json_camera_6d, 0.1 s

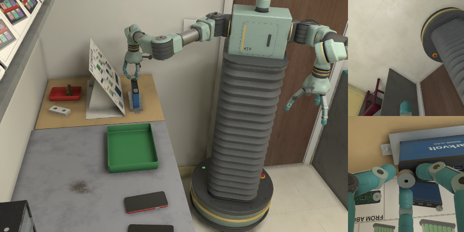R -215 -211 1800, -6 85 53, -44 46 -78, 29, tips 0 -22 147, 19 11 147, -19 11 147. L 522 -23 1298, -3 84 55, -98 -12 13, 142, tips 0 82 147, 71 -41 147, -71 -41 147. Base. Camera 929, 3 -84 -54
{"right": {"position": [-0.215, -0.211, 1.800], "rotation": [0.898, 0.277, -0.342, -0.436, 0.455, -0.776], "gripper": 0.029, "thumb": [0.000, -0.022, 0.147], "index": [0.019, 0.011, 0.147], "middle": [-0.019, 0.011, 0.147]}, "left": {"position": [0.522, -0.023, 1.298], "rotation": [-0.175, 0.533, -0.828, -0.984, -0.123, 0.129], "gripper": 0.142, "thumb": [0.000, 0.082, 0.147], "index": [0.071, -0.041, 0.147], "middle": [-0.071, -0.041, 0.147]}, "base": [0.000, 0.000, 0.000]}

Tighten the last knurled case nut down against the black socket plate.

{"right": {"position": [-0.215, -0.211, 1.800], "rotation": [0.981, -0.050, 0.186, 0.184, 0.532, -0.827], "gripper": 0.029, "thumb": [0.000, -0.022, 0.147], "index": [0.019, 0.011, 0.147], "middle": [-0.019, 0.011, 0.147]}, "left": {"position": [0.522, -0.023, 1.298], "rotation": [-0.175, 0.533, -0.828, -0.984, -0.123, 0.128], "gripper": 0.142, "thumb": [0.000, 0.082, 0.147], "index": [0.071, -0.041, 0.147], "middle": [-0.071, -0.041, 0.147]}, "base": [0.000, 0.000, 0.000]}
